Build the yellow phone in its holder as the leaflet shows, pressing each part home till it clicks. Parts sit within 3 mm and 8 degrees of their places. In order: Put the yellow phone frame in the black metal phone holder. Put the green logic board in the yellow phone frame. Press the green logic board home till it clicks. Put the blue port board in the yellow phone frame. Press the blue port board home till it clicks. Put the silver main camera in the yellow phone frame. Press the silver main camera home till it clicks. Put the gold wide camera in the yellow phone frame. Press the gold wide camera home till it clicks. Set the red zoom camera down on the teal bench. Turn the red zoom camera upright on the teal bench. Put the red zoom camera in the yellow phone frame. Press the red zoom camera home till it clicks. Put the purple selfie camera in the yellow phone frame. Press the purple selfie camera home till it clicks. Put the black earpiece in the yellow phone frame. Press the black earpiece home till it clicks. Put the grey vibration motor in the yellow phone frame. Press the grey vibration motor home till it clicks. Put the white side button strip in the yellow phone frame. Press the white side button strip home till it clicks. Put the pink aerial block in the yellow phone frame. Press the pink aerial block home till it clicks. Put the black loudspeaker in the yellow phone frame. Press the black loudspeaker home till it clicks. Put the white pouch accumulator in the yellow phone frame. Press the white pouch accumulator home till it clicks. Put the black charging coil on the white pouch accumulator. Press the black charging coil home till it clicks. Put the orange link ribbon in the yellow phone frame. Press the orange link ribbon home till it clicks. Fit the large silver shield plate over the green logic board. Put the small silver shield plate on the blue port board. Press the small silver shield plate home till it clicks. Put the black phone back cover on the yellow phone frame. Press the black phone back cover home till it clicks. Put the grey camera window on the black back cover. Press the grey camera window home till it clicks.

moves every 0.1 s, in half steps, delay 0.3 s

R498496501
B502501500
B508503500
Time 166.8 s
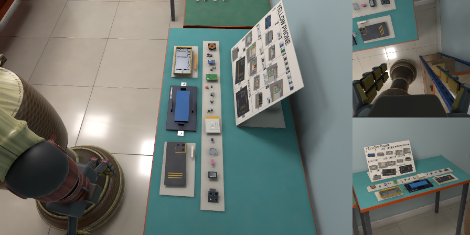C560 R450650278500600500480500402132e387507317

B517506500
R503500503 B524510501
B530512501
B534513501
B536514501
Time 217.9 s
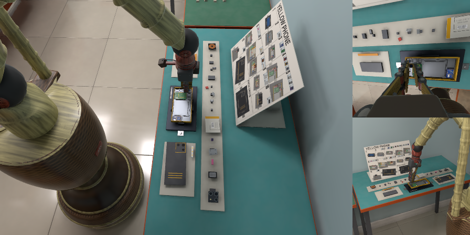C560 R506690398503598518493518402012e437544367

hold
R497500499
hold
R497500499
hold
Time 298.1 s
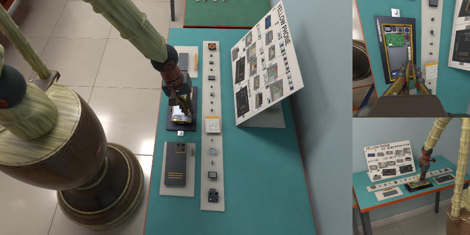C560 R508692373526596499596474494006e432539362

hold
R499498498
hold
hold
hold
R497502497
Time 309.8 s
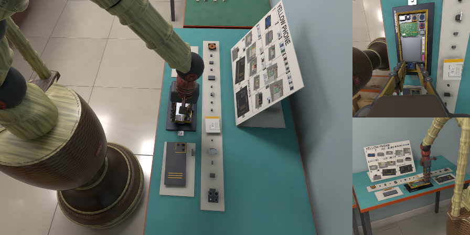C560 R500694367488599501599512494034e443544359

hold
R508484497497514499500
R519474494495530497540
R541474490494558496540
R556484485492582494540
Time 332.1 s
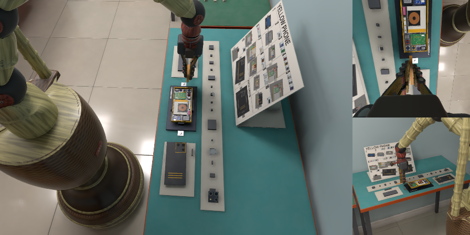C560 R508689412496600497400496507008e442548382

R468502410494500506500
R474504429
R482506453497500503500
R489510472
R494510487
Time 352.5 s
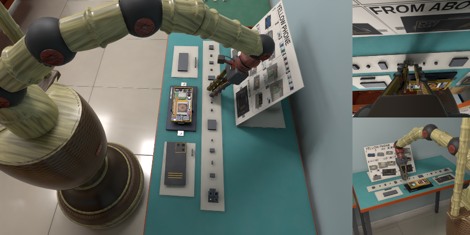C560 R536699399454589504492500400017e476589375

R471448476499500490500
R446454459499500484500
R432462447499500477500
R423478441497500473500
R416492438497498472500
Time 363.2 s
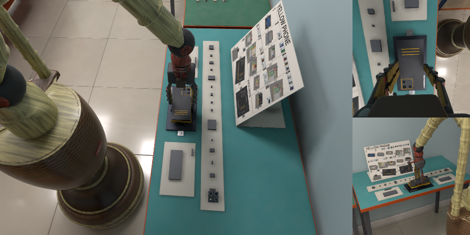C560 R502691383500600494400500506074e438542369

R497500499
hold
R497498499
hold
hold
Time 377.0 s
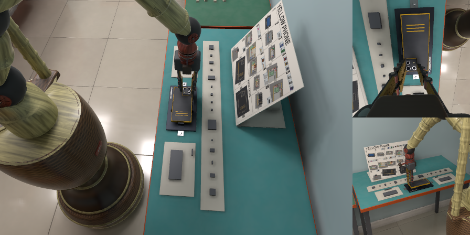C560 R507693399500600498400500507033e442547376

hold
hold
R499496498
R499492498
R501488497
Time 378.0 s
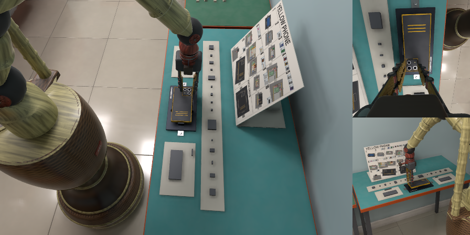C560 R511692398500600499400500507039e443547374

R496504499
hold
R497500499
R497492499
R497486499
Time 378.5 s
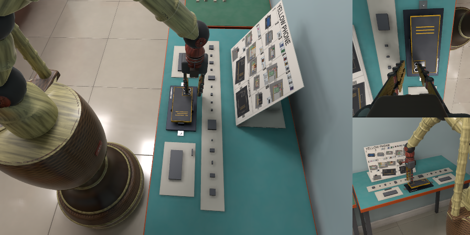C560 R514693397500600500400500506038e445549374

R497486499
hold
hold
R497496499
R497494499
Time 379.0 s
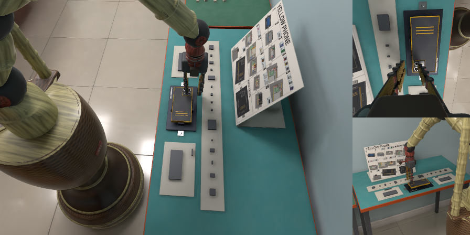C560 R514692397500600500400500506039e444548374

R497480499
R497464499500500500540
R494436500500500500540
R485414499500500500540
R466408501500500500540
R448418503500500500540
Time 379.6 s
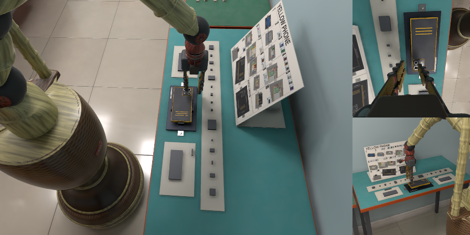C560 R514687397500600500400500506039e440544373

R444436504500500500540
R449456505501500502539
R463474502
R477484499
R487490500
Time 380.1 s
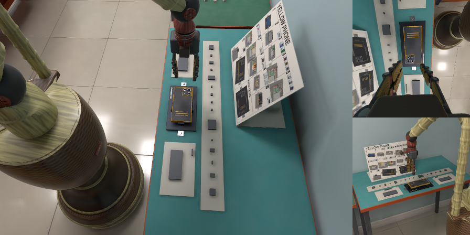C560 R504668398502600500400502507060e426533370

hold
hold
hold
hold
hold
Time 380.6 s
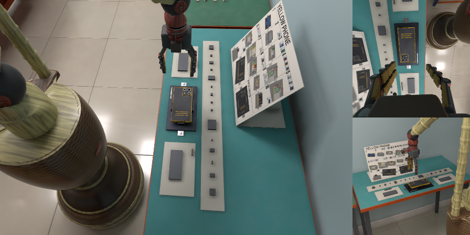C560 R499664398500600500400500507090e422530369

hold
hold
hold
hold
hold
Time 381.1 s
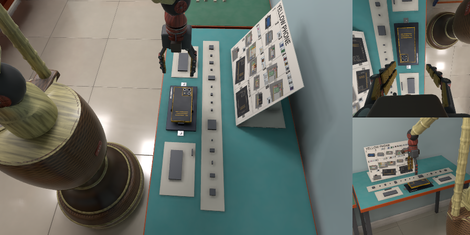C560 R499664398500600500400500507090e422530369

hold
hold
hold
hold
hold
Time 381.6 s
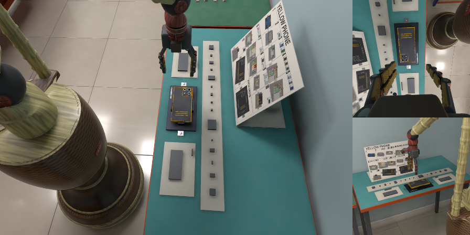C560 R499664398500600500400500507090e422530369

done
